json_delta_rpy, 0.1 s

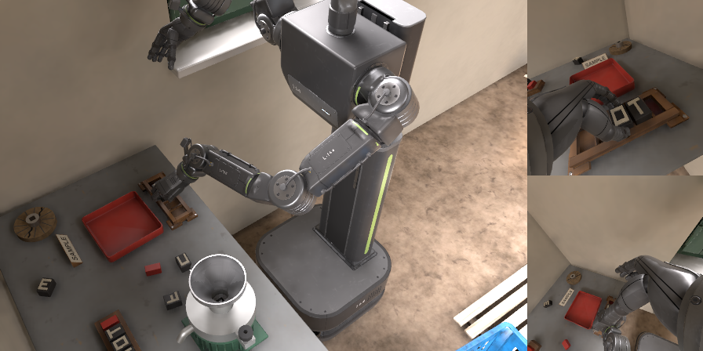R 430 -209 457, 62 23 -75, 3 -96 -26, 81, tips 13 -10 103, 18 89 104, 3 90 105, -11 90 102, -24 88 86. L 497 -192 39, 0 -40 -92, -100 1 0, 39, tips 12 -13 105, 20 -64 105, 6 -64 105, -8 -35 48, -18 -35 43. Base. Camera 834 752 1170, -40 -54 -74, -80 59 0

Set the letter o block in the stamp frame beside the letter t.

{"left": {"position": {"x": 2.8, "y": 7.0, "z": 9.6}, "rotation": {"roll": 0.9, "pitch": -1.3, "yaw": -0.5}, "grip": 0.52, "thumb": {"thumb_x": 0.0, "thumb_y": 2.1, "thumb_z": 0.1}, "index": {"index_x": -0.1, "index_y": -2.0, "index_z": 0.2}, "middle": {"middle_x": -0.1, "middle_y": -2.0, "middle_z": 0.1}}}
